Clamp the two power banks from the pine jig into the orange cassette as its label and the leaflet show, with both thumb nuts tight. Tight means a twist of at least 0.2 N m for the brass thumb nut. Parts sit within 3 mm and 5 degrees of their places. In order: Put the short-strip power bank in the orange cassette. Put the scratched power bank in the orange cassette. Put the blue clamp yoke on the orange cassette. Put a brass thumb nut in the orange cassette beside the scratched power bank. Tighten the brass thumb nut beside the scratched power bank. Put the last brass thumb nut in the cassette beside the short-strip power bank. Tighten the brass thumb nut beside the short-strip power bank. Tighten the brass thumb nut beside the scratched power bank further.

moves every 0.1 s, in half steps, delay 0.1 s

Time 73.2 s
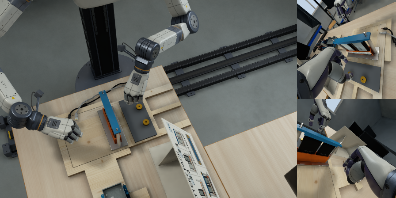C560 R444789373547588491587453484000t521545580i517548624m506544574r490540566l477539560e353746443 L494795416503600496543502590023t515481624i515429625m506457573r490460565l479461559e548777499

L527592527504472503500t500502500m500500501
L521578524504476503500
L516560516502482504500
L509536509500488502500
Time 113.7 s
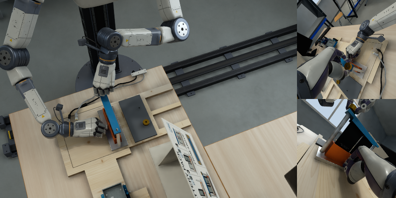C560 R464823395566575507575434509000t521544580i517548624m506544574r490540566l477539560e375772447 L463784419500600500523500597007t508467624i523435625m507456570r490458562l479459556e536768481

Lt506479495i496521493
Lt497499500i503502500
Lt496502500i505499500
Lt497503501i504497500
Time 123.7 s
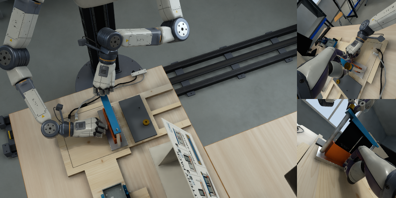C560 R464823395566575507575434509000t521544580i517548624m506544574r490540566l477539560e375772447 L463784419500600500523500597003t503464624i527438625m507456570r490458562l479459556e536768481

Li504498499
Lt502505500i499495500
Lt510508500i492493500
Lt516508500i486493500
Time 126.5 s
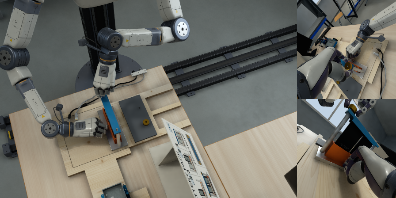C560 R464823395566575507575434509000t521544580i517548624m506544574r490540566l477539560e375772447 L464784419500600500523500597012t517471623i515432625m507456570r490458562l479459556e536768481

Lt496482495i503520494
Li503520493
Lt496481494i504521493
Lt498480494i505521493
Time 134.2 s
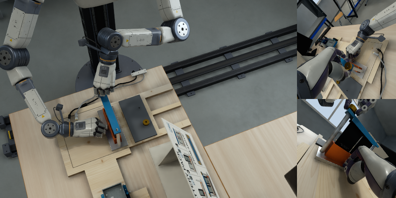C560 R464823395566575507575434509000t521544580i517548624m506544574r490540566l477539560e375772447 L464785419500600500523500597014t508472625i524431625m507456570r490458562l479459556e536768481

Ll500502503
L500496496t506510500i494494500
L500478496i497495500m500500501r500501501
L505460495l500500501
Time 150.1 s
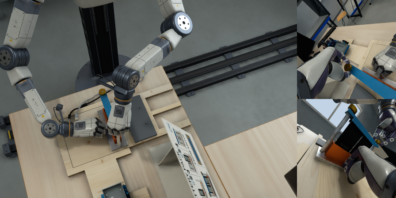C560 R464823395566575507575434509000t521544580i517548624m506544574r490540566l477539560e375772447 L479784378500600500523500597011t509473624i520439625m506455570r490458562l478459556e535746466

Lt503476495
Lt505476496i499520493
Li497520493
Lt497498500i504501500
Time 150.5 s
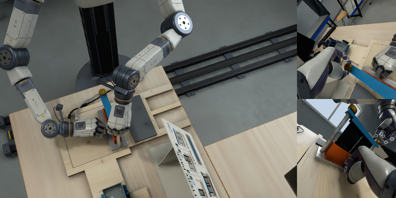C560 R464823395566575507575434509000t521544580i517548624m506544574r490540566l477539560e375772447 L479784378500600500523500597004t502468624i527442625m506455570r490458562l478459556e535746466

Lt496502500i504497500
Lt498504500i502495500
Lt503506500i497494500
Lt510508500i491493500
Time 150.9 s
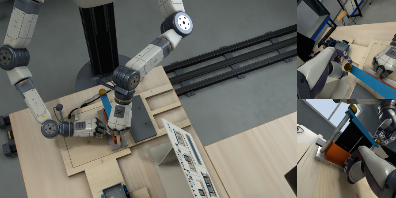C560 R464823395566575507575434509000t521544580i517548624m506544574r490540566l477539560e375772447 L479784377500600500523500597007t499469624i531440625m506455570r490458562l478459556e535746466

Lt514507500i486493500
Lt512503500i488497500
Lt508495499i494505499
Lt504485497i499515497
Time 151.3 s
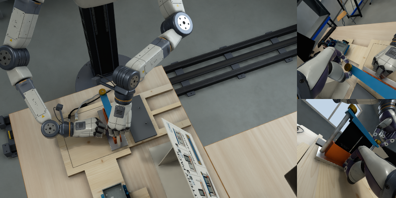C560 R464823395566575507575434509000t521544580i517548624m506544574r490540566l477539560e375772447 L479784378500600500523500597016t514476624i516435625m506456570r490458562l478459556e535746466

Lt503479495i502520494
Lt498480495i503520494
Lt498480494i504520493
Lt498479494
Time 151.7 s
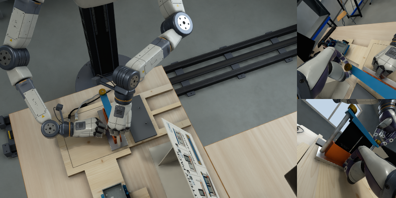C560 R464823395566575507575434509000t521544580i517548624m506544574r490540566l477539560e375772447 L479784378500600500523500597012t513473624i516437625m507456570r490458562l478459556e535746466

Lt500478494i503520492
Li503520492
Lt502477495
Lt504476496i501520493
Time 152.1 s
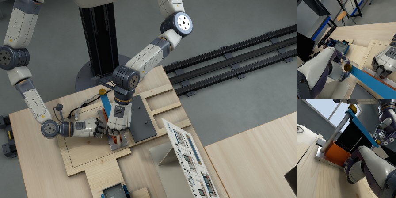C560 R464823395566575507575434509000t521544580i517548624m506544574r490540566l477539560e375772447 L479784378500600500523500597008t506471624i523440625m506455570r490458562l478459556e535746466

Lt505477496i498520493
hold
Lt498498500i502501500
Lt497502500i503498500
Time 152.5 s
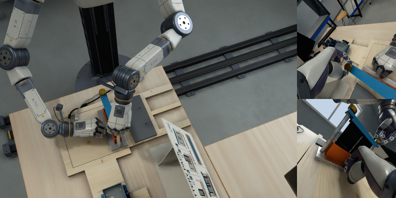C560 R464823395566575507575434509000t521544580i517548624m506544574r490540566l477539560e375772447 L479784378500600500523500597002t501467624i528444625m506455570r490458562l478459556e535746466

Lt497503500i503497500
Lt501504500i500495500
L500504496t507507500i494493500
Lt513508500i488492500
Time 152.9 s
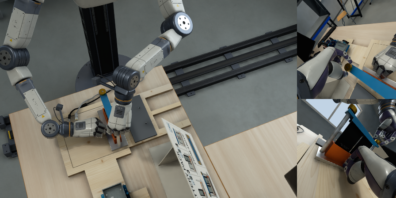C560 R464823395566575507575434509000t521544580i517548624m506544574r490540566l477539560e375772447 L479784377500600500523500597008t499471624i530439625m506455570r490458562l478459556e535746466

Lt515506500i487495500
Lt510499499i491501499
Lt505489498i497511497
Lt502480496i501519495
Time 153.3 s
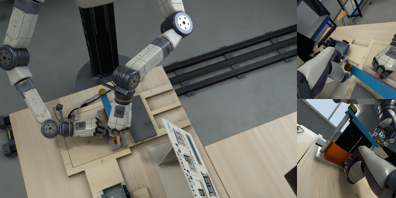C560 R464823395566575507575434509000t521544580i517548624m506544574r490540566l477539560e375772447 L479784378500600500523500597016t515476624i516435624m506456570r490458562l478459556e535746466

Lt498479495i503520494
Li503520494
Li504520493
Lt499479494
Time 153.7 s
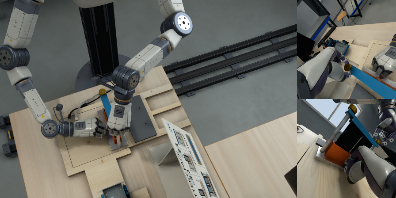C560 R464823395566575507575434509000t521544580i517548624m506544574r490540566l477539560e375772447 L479784378500600500523500597012t513473624i516438625m507456570r490458562l478459556e535746466

Lt499478495i504520493
Lt500477495
Lt501476495i502520493
Lt503476495i500520493
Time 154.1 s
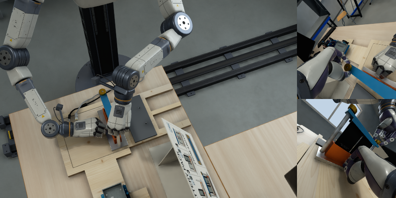C560 R464823395566575507575434509000t521544580i517548624m506544574r490540566l477539560e375772447 L479784378500600500523500597009t507472624i522439625m506455570r490458562l478459556e535746466

Li498520493
Lt498497500i502502500
Lt497500500i502499500
Lt496502500i503497500
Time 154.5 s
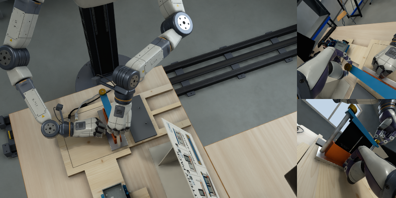C560 R464823395566575507575434509000t521544580i517548624m506544574r490540566l477539560e375772447 L479784378500600500523500597004t500468624i530443625m506455570r490458562l478459556e535746466

Lt499503500i502496500
Lt504506500i496493500
Lt511508500i489492500
Lt515507500i486494500
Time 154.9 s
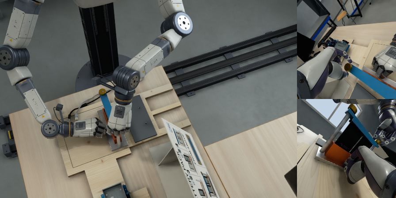C560 R464823395566575507575434509000t521544580i517548624m506544574r490540566l477539560e375772447 L479784378500600500523500597011t501472624i529437625m506455570r490458562l478459556e535746466

Lt512502500i489499500
Lt507493499i495507499
Lt503483497i500517496
Lt502479495i502520494
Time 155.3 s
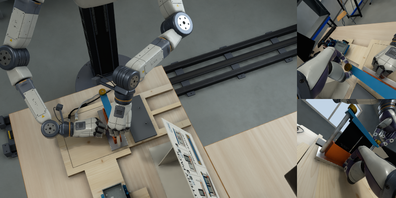C560 R464823395566575507575434509000t521544580i517548624m506544574r490540566l477539560e375772447 L479784378500600500523500597014t515475624i516436625m506456570r490458562l478459556e535746466

Lt498480494i503520493
Lt498480494
Lt498479494
Lt499478494i504520492
Lt499477494
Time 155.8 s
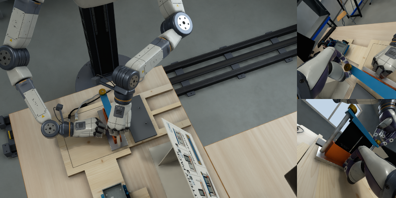C560 R464823395566575507575434509000t521544580i517548624m506544574r490540566l477539560e375772447 L479784378500600500523500597012t512473624i516437625m507456570r490458562l478459556e535746466

Lt500476495i504521493
hold
Lt504476495i499521493
hold
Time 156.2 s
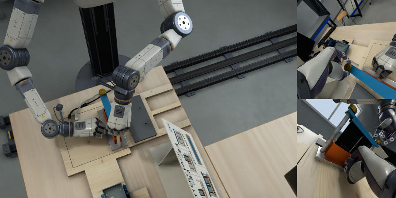C560 R464823395566575507575434509000t521544580i517548624m506544574r490540566l477539560e375772447 L479784378500600500523500597007t505470624i525441625m506455570r490458562l478459556e535746466

Lt498498500i503501500
Lt496501500i505498499
Lt497502500
Lt501504500i499495500
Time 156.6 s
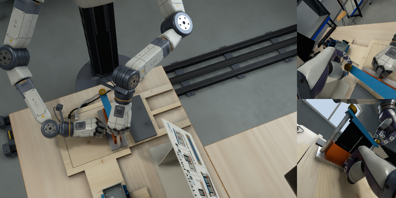C560 R464823395566575507575434509000t521544580i517547624m506544574r490540566l477539560e375772447 L479784378500600500523500597005t499469624i530442625m506455570r490458562l478459556e535746466

Lt508507500i492492500
Lt514508500i487492500
Lt514506500i487495500
Lt509497499i493503499
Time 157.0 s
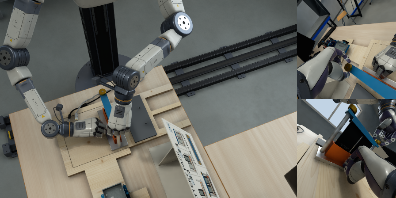C560 R464823395566575507575434509000t521544580i517548624m506544574r490540566l477539560e375772447 L479784378500600500523500597017t510476624i521433625m506455570r490458562l478459556e535746466

Lt504486497i498514497
Lt502479495i502520495
Lt498480495i503520494
Lt498480495
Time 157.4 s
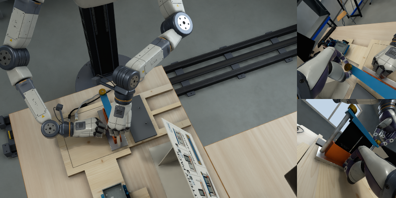C560 R464823395566575507575434509000t521544580i517548624m506544574r490540566l477539560e375772447 L479784378500600500523500597012t515474624i516437624m507456570r490458562l478459556e535746466

hold
Lt499479495i502519493
Lt500478495i502520493
Lt501477495i503520493
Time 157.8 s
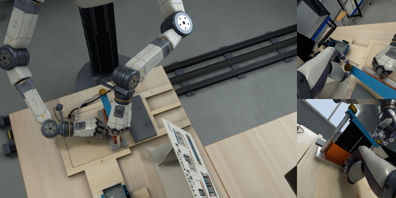C560 R464823395566575507575434509000t521544580i517548624m506544574r490540566l477539560e375772447 L479784378500600500523500597011t511473624i518438625m506455570r490458562l478459556e535746466

Lt502476495
Li500520493
Lt505477495i496519493
Lt498497500i503502500
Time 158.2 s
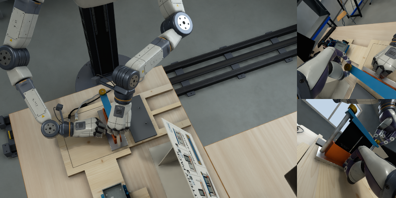C560 R464823395566575507575434509000t521544580i517548624m506544574r490540566l477539560e375772447 L479784378500600500523500597006t504470624i526442625m506455570r490458562l478459556e535746466

Lt496499500i504499500
Lt496501500i505498500
Lt499502500i501496500
L500504496t506506500i495493500
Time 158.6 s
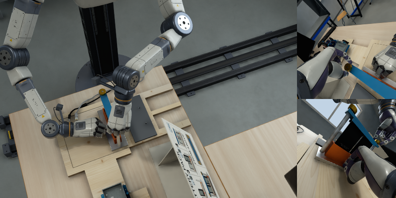C560 R464823395566575507575434509000t521544580i517547624m506544574r490540566l477539560e375772447 L479784378500600500523500597006t499469624i531442625m506455570r490458562l478459556e535746466

Lt512507500i488492500
Lt514506500i486494500
Lt510501499i490500499
Lt506491498i496510498
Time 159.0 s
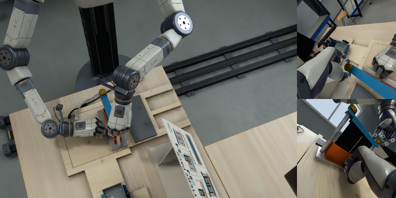C560 R464823395566575507575434509000t521544580i517548624m506544574r490540566l477539560e375772447 L479784378500600500523500597016t510476625i520433625m506455570r490458562l478459556e535746466

Lt503482496i501518495
Lt503479495i503520494
Lt498480495i503519494
Li504519493
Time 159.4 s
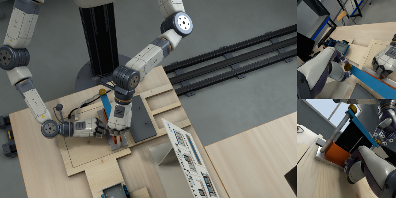C560 R464823395566575507575434509000t521544580i517548624m506544574r490540566l477539560e375772447 L479784378500600500523500597011t515473624i516437625m507456570r490458562l478459556e535746466

Lt498479494i504520493
hold
Lt501478495
Lt503477495i501520493
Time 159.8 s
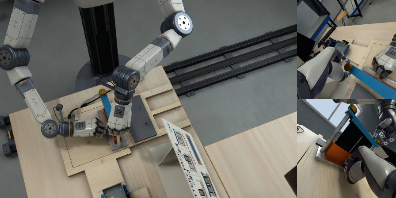C560 R464823395566575507575434509000t521544580i517548624m506544574r490540566l477539560e375772447 L479784378500600500523500597010t509472624i520439625m506455570r490458562l478459556e535746466

Lt503476495
Lt505476495i499520493
Li496520493
Lt497499500i503501500
